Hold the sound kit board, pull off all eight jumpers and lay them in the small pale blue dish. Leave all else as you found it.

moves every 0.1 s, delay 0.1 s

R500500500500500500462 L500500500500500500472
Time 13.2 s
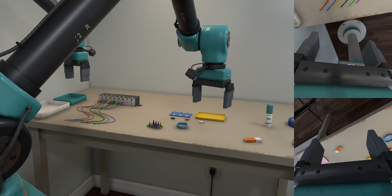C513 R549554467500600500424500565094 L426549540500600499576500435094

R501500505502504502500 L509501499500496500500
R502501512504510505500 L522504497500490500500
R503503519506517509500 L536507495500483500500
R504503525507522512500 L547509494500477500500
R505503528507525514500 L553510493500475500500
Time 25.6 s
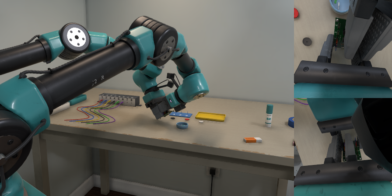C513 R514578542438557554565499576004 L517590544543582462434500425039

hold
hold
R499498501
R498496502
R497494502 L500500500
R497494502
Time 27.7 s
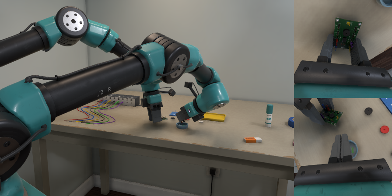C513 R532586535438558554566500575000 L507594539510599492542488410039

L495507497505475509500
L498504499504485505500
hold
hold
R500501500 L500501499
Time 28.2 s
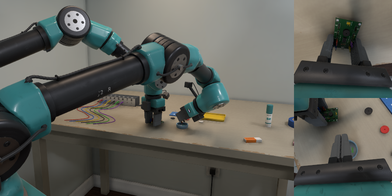C513 R532586535438558554566500575000 L505596538500600500568500427039

R500504500 L500503499
R500507499 L501505499
R500507499 L501504499
R500504500500500500510 L500502499500500500513
R500501500500500500507 L500502500
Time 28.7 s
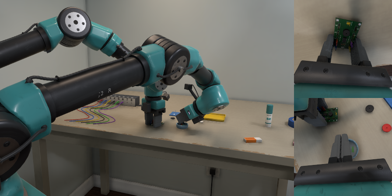C513 R531589535438558554566500575000 L506597538501600500568500426039

R500500500
hold
hold
hold
R500499500 L500499500500502500514
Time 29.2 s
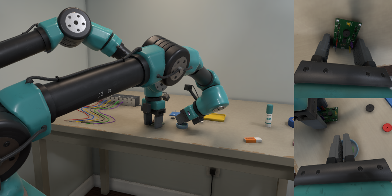C513 R531589535438558554566500575005 L506598537500600500568500427052

R500493500 L499496502500510500500
R500487500 L498492503500520500500
R500485500 L497492505500534500500
R500487500 L497494507500545500500
R500492500 L499496509500549500500
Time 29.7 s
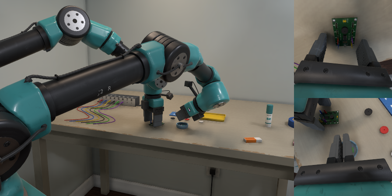C513 R531584535439558554566500575005 L505595539500600500542499409066

L500498509500551500500
L501500508501550500500
L503500507501550500500
L505500507501551501500
L505500506500550501500
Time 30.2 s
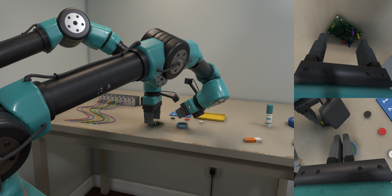C513 R532582535438558554566500575005 L505594544500600499443500418066

L506500504500550500500
L507500503500550500500
L508500502501551500500
L509501500501552500500
L509503499500552500496
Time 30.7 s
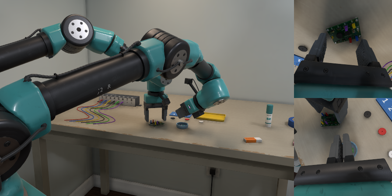C513 R531582535438558554566500575005 L509594545500600500400500498066

L507506497500549500500
L505506497500545500491
L504507497500534500500
L503506498500522500500
L501503499500511499500
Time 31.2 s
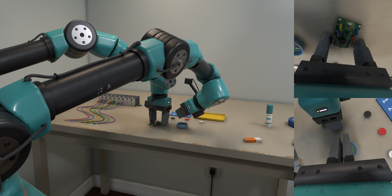C513 R531582535438558554566500575005 L512597544500600500428500569054

hold
L500500500500500500500
hold
hold
L500499500500500500496
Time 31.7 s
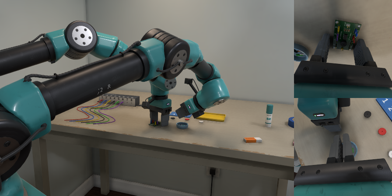C513 R531582535438558554566500575005 L512598544500600500432500574054

L500499500500500500460
L500499500500500500460
L500500500500500500460
hold
L500500500500498499500
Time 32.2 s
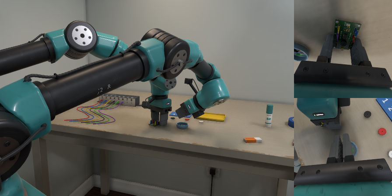C513 R531582535438558554566500575005 L512598544500600500432500574039

L500498500498490497500
L500496500494480495500
L500494500490469494500
L501492500486460493500
L503491500484458493500
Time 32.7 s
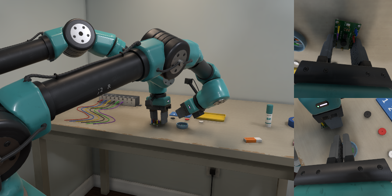C513 R531582535438558554566500575005 L512596544509599491411512544039

L504491500482458495500
L504493500480459497500
L504493500478459498500
L505493500476460500500
R498497502500500500507 L506494500475463501500
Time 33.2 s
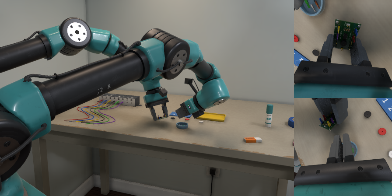C513 R531582535438558554566500575005 L515591544531591472410519461039

R492484508 L506495500479470502500
R484472516 L503496501483478502500
R478478521 L501498500490488501500
R476491523
R481504518 L501500500
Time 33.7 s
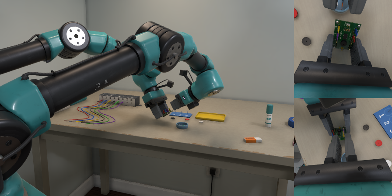C513 R525574541438558554566500575012 L517589544543582462434500425039

R486510513
R492512508
R495507505
R497503502
hold
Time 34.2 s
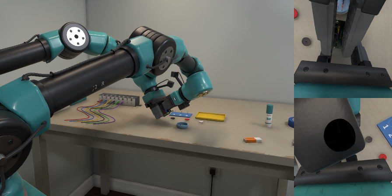C513 R518578547438558554566500575012 L517589544543582462434500425039

hold
hold
R500500500500500500488
hold
hold
hold
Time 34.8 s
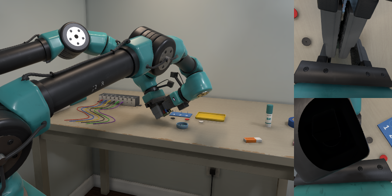C513 R518578547439558554566500575001 L517589544543582462434500425039

R499499500
R498497501
R497495502 L500500500500499500500
R497494503
R499493500
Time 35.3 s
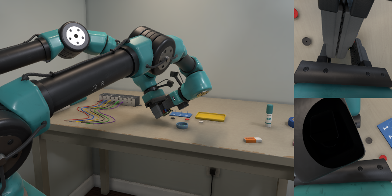C513 R517577547439558554566500575000 L517589544544582462434500425039

R504492496
R513491489
R524492480
R529504477
R530523478
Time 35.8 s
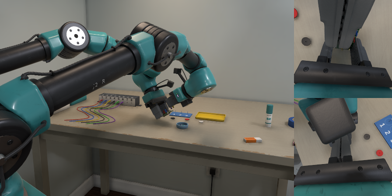C513 R525573542439558554566500575000 L517589544543582462434500425039

R522533484
R512530491
R504518497
R501509499
hold
